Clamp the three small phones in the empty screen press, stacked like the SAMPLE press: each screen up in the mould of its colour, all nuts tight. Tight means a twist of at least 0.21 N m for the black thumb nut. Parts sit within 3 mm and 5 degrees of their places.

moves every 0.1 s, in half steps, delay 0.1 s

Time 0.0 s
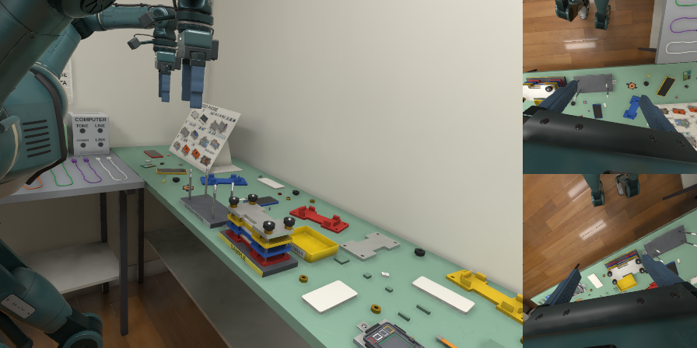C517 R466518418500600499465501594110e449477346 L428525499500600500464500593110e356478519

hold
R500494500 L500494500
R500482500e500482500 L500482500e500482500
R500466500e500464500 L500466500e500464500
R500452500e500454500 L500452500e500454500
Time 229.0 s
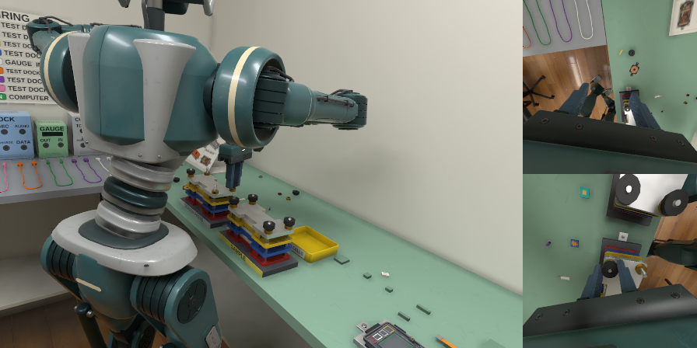C517 R486583487500600499442500419027e555516461 L409536538500600500595500531073e343492504

R501500502500608500500
R501500502500610500500
R501500502500612500500
R501500502500612500500
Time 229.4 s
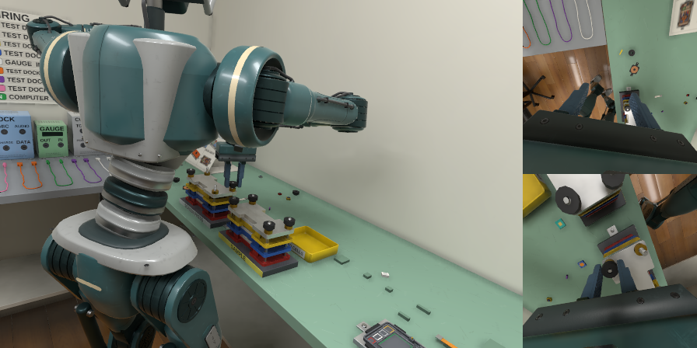C517 R486583487500600500404500472027e555518461 L409536538500600500595500531073e343492504

R501500502500610500500
R503500501500608500500
R503500501500610500500
R503500501500612500500
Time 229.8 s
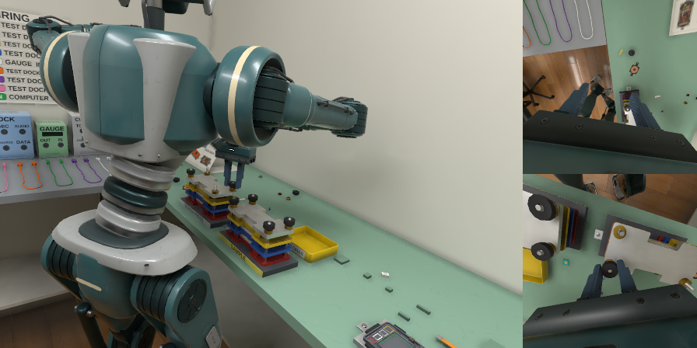C517 R486583487500600500413500549027e555522460 L409536538500600500595500531073e343492504

R503500501500612500500
R503500501500608500500e499510498
R503500501500610500500
R503500501500612500500
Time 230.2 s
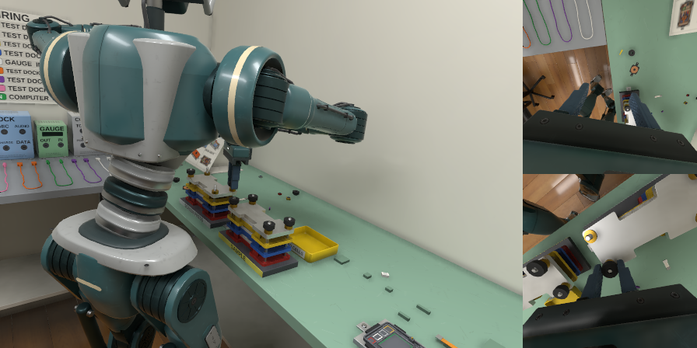C517 R485583487500600500474500597027e556525459 L409536538500600500595500531073e343492504

R503500501498610501500
R503500501498610501500
R503500501497612499500
R503500501499610498500
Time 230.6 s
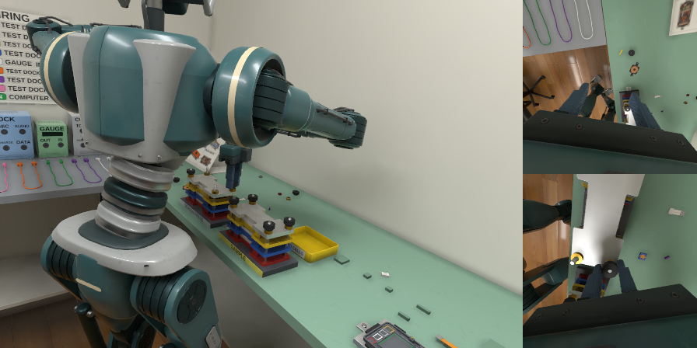C517 R486584487499600500552500586027e555528458 L409536538500600500595500531073e343492504

R503500501500610500500
R503500501500610500500
R503500501500608500500
R503500501500610500500
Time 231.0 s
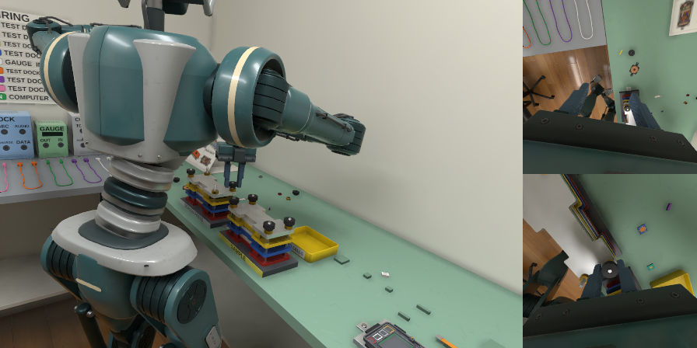C517 R486584487500600500597500523027e555532458 L409536538500600500595500531073e343492504

R503500501498610501500
R500500500498610501500e497514497
R500500500500610500500
R501500502499610498500
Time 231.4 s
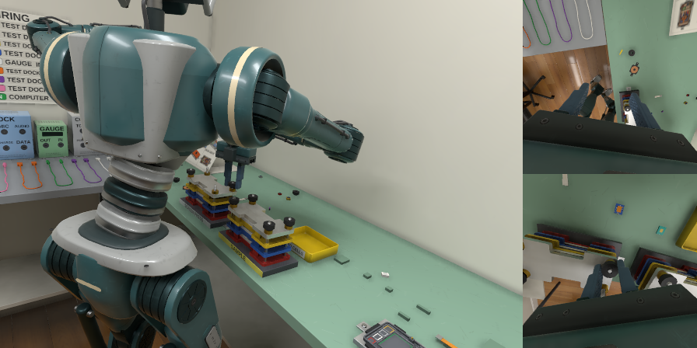C517 R486584487500600500585500447027e554536457 L409536538500600500595500531073e343492504

R501500502500610500500
R501500502500610500500
R501500502500610500500
R501500502500586500500
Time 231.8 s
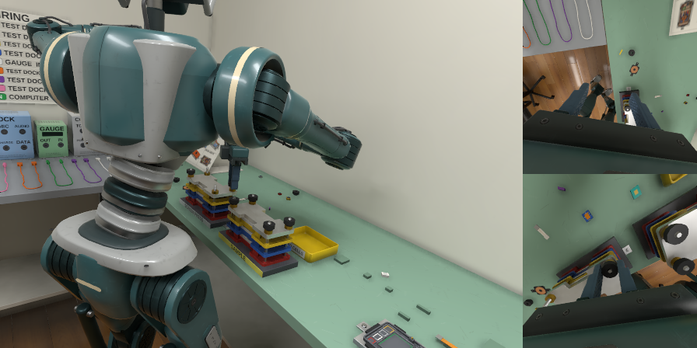C517 R486584487500600500521500402027e553541455 L409536538500600500595500531073e343492504

R501500502500544500500
hold
hold
hold
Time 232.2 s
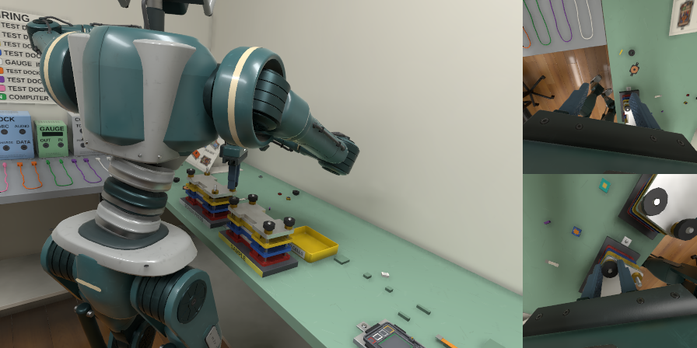C517 R486584487500600500481500402027e552544455 L409536538500600500595500531073e343492504

R501500502500498500510
R501500502500498500509
hold
hold
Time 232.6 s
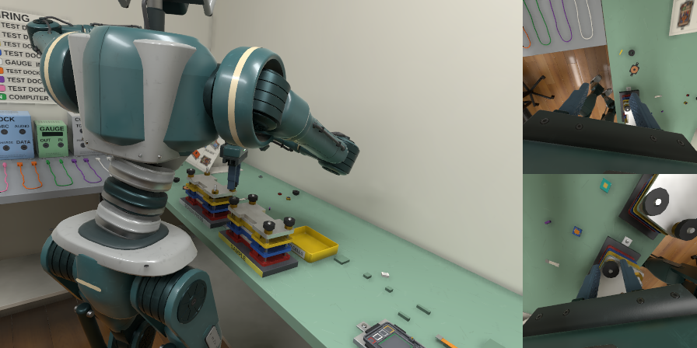C517 R486584487500600500482500402036e552544455 L409536538500600500595500531073e343492504

R499500498500476500500
R500500500500434500500
R500500500500404500500
R500500500500394500500
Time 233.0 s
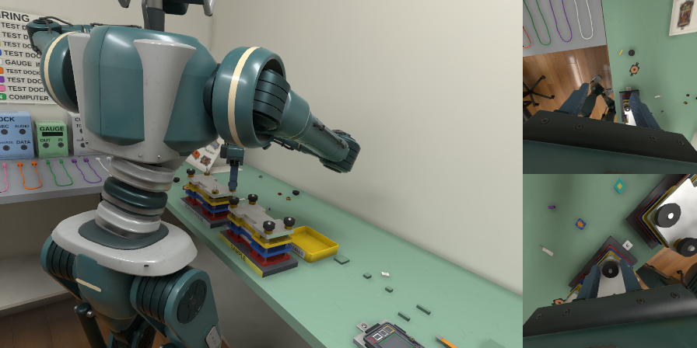C517 R486584487500600500513500401036e552542455 L409536538500600500595500531073e343492504

R500500500500390500500
R500500500500392500500
R500500500500392500500
R500500500500392500500
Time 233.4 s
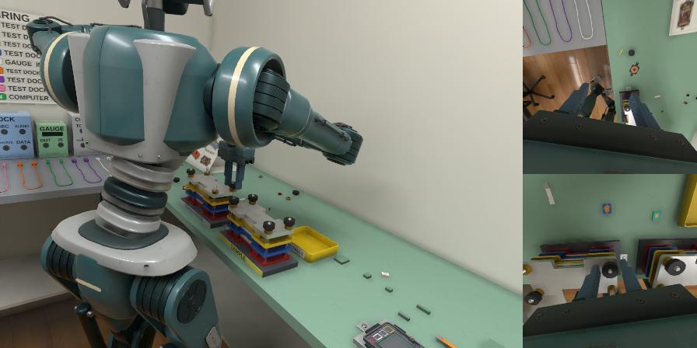C517 R486584487500600500580500440036e554538456 L409536538500600500595500531073e343492504

R500500500500392500500
R500500500503390501500e506474504
R500500500501392502500
R500500500500392500500
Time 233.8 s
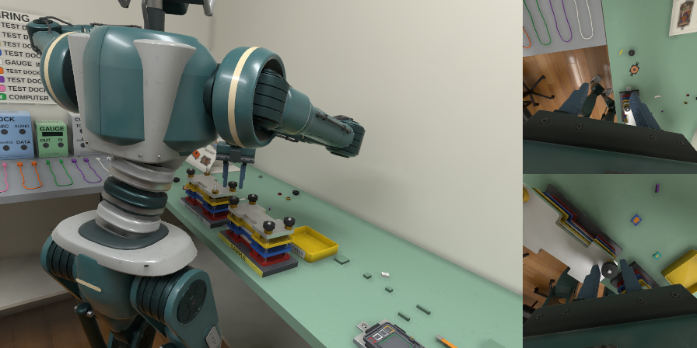C517 R486584487500600500597500524036e555532458 L409536538500600500595500531073e343492504

R500500500500390500500
R500500500500392500500
R500500500500392500500
R500500500502390499500
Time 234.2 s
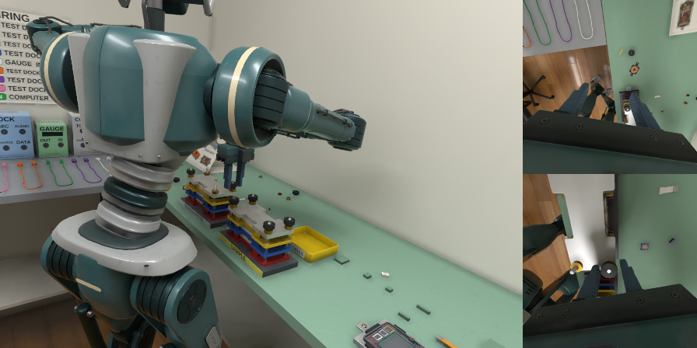C517 R486584487500600500551500586036e555528459 L409536538500600500595500531073e343492504

R500500500501390502500
R500498500500392500500
R500500500500392500500
R500500500500392500500
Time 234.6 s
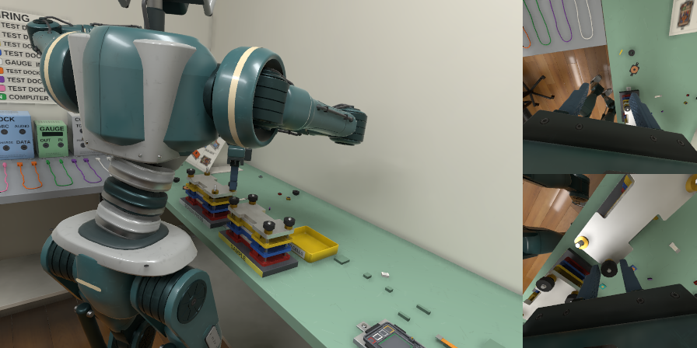C517 R486584487500600500484500599036e555526459 L409536538500600500595500531073e343492504

R500500500500390500500e501478504
R500500500500390500500
R500500500500390500500
R500500500500392500500
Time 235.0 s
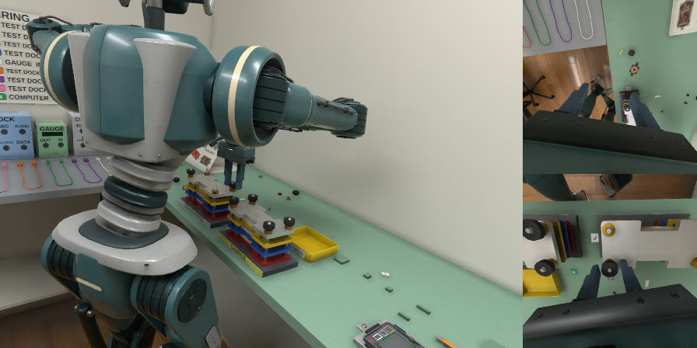C517 R486584487500600500413500549036e555521460 L409536538500600500595500531073e343492504

R500498500500390500500
R500500500500392500500
R500500500500392500500
R500500500500390500500
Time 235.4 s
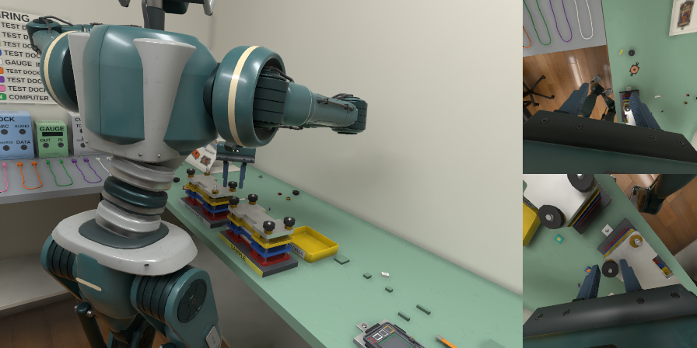C517 R486584487500600500402500481036e555519461 L409536538500600500595500531073e343492504

R500500500500392500500
R500500500500392500500
R500500500500414500500
R500500500500458500500
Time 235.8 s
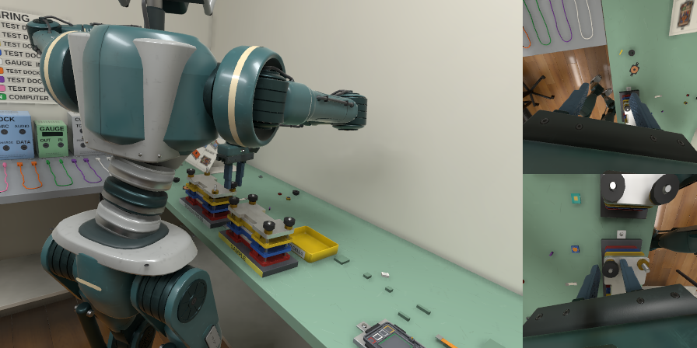C517 R486584487500600500444500417036e555517461 L409536538500600500595500531073e343492504

hold
hold
R500500500500500500464
hold
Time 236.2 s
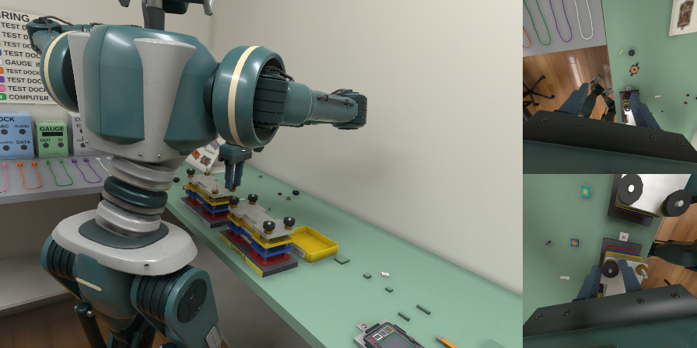C517 R486584487500600500452500412036e555516461 L409536538500600500595500531073e343492504

hold
hold
R503500501500508500500
R503500501500544500500
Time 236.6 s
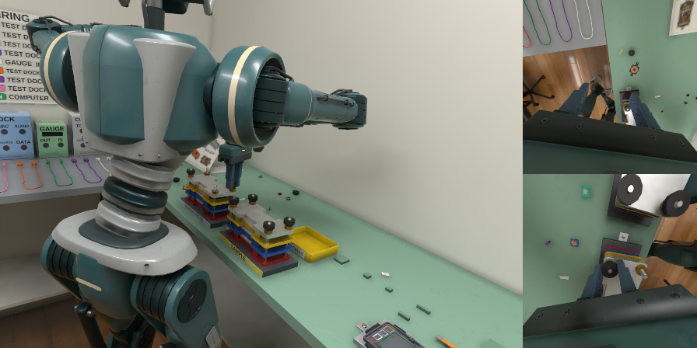C517 R486584487500600499452500412027e555516461 L409536538500600500595500531073e343492504

R501500502500584500500e500502500
R501500502500606500500
R501500502500612500500
R503500501500610500500
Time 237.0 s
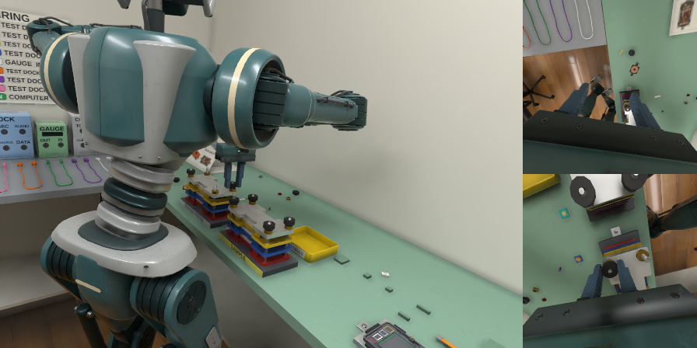C517 R486584487500600500411500454027e555517461 L409536538500600500595500531073e343492504

R503500501500610500500
R503500501500612500500
R503500501500610500500
R503500501500608500500
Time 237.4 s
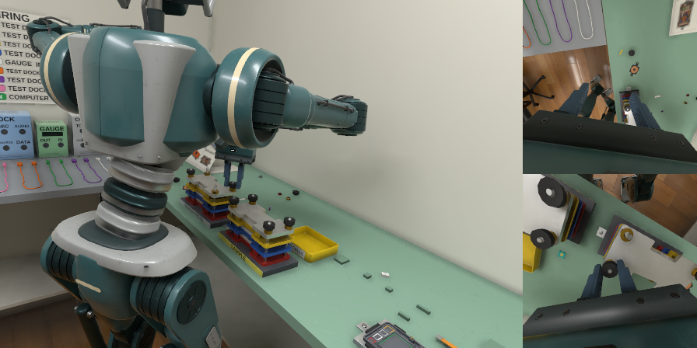C517 R486584487500600500405500532027e555520460 L409536538500600500595500531073e343492504

R503500501500610500500
R503500501500612500500
R503500501500612500500
R503500501500610500500
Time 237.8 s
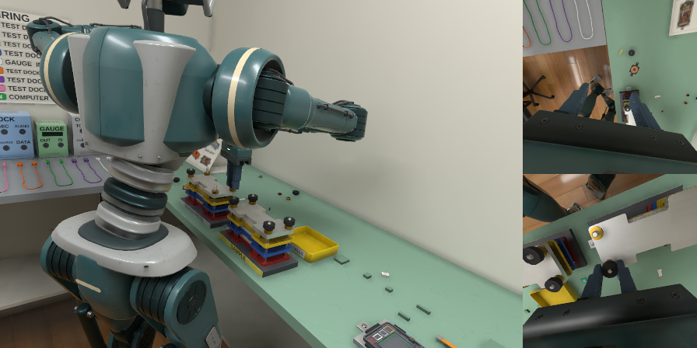C517 R486584487500600500456500590027e556523460 L409536538500600500595500531073e343492504

R503500501500610500500
R500500500500610500500
R498500501500608500500
R499500503500608500500
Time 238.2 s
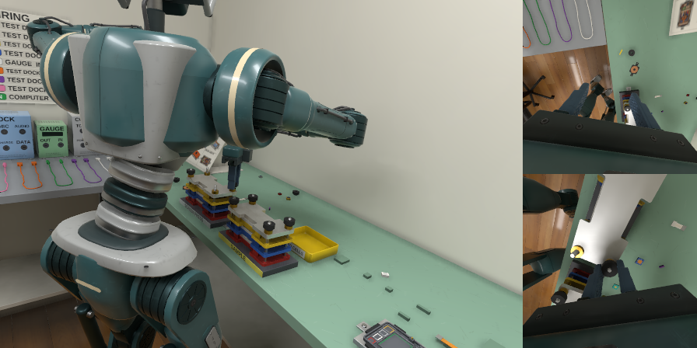C517 R486584487500600500534500594025e556527459 L409536538500600500595500531073e343492504

R499500503498608501500
R499500503498612501500
R499500504500610500500
R499500504500610500500e497512497
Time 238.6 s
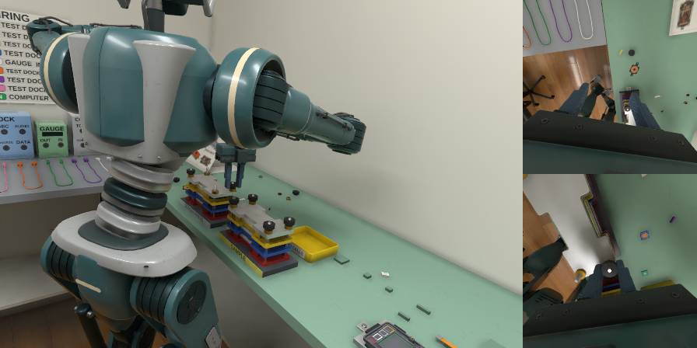C517 R486584487500600500595500532025e555532458 L409536538500600500595500531073e343492504

R501500504500608500500
R501500504500610500500
R501500504500610500500
R501500504500610500500
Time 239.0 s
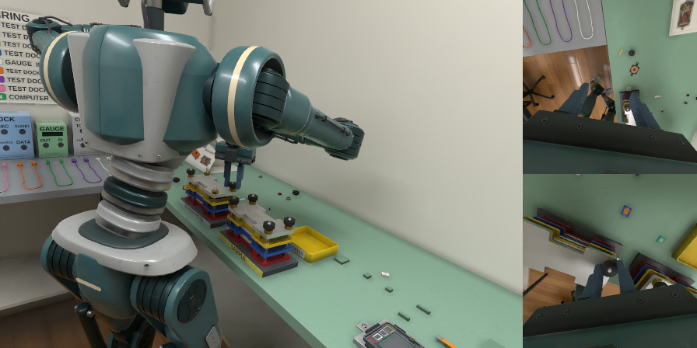C517 R486584487500600500593500464025e554534457 L409536538500600500595500531073e343492504

R501500504500610500500
R503500503500608500500
R503500503500610500500
R503500503500610500500
